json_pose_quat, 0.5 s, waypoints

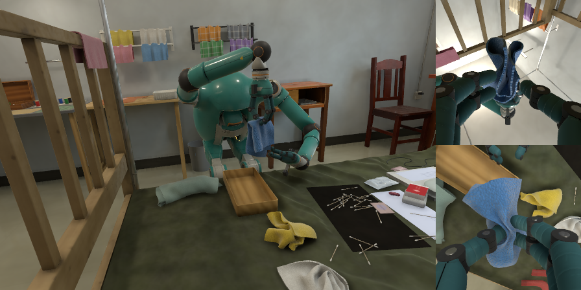R 625 -30 384, 1 -1 -100, 84 54 1, 3, tips 0 -10 145, 12 10 146, -12 10 146. L 576 61 229, 44 -75 50, 84 53 5, 27, tips 0 22 145, 12 -22 146, -12 -22 146. Base. Camera 1448 -365 597, -93 19 -32, 22 97 -6
{"right": {"position": [0.625, -0.030, 0.384], "rotation": [0.007, 0.480, 0.877, 0.001], "gripper": 0.003, "thumb": [0.000, -0.010, 0.145], "index": [0.012, 0.010, 0.146], "middle": [-0.012, 0.010, 0.146]}, "left": {"position": [0.576, 0.061, 0.229], "rotation": [0.765, 0.261, 0.427, -0.406], "gripper": 0.027, "thumb": [0.000, 0.022, 0.145], "index": [0.012, -0.022, 0.146], "middle": [-0.012, -0.022, 0.146]}, "base": [0.000, 0.000, 0.000]}

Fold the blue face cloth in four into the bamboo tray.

{"right": {"rotation": [0.007, 0.479, 0.878, 0.001], "gripper": 0.000, "thumb": [0.000, -0.006, 0.143], "index": [0.012, 0.006, 0.144], "middle": [-0.012, 0.006, 0.145]}, "left": {"position": [0.594, 0.020, 0.222], "rotation": [0.779, 0.268, 0.410, -0.391], "gripper": 0.030, "thumb": [0.000, 0.024, 0.145], "middle": [-0.012, -0.023, 0.147]}}
